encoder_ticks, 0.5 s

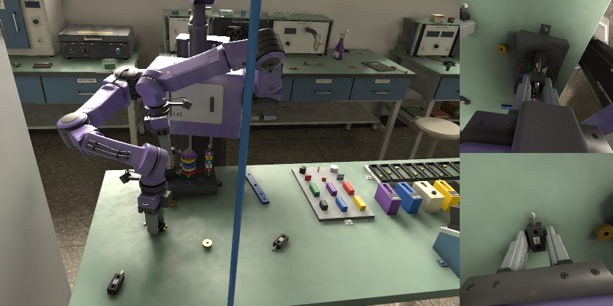R joints 76 22 103 85 37 118 121, 529 -52 16, 0 0 -100, -99 17 0, 33. L joints 136 0 70 103 -19 -92 35, 328 -58 143, 1 17 -99, -98 -21 -5, 21. Torso joints 621. Base. Camera 1267 162 698, -86 -2 -51, -6 100 5
2915,2302,3216,3019,2469,3392,3423,33,3600,2053,2849,3225,1828,1005,2445,21,621,0,0,2048

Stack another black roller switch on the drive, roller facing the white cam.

2914,2302,3216,3018,2468,3391,3423,33,3524,2049,2809,3258,1721,1112,2430,0,622,0,0,2048
